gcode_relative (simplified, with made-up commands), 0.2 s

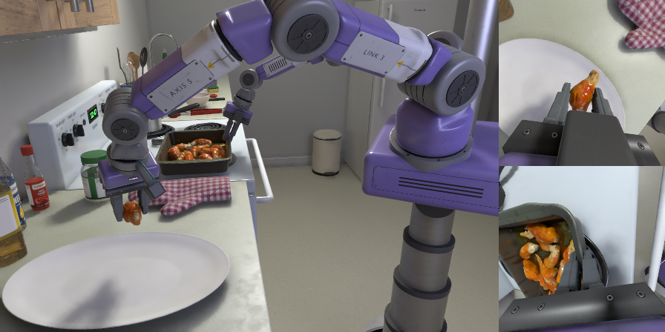R 691 -193 57, 35 20 -91, -79 -46 -41, 10. L 534 472 123, 33 -23 -92, -54 -84 2, 39. Camera 19 975 475, 42 -83 -37, -90 -44 -3

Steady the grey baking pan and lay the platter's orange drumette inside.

T1 G91 G1 X0.0 Y0.0 Z0.0 A0.0 B0.0 C0.0 S7.7
T2 G91 G1 X12.6 Y-44.5 Z1.7 A-0.8 B0.2 C4.9 S37.3
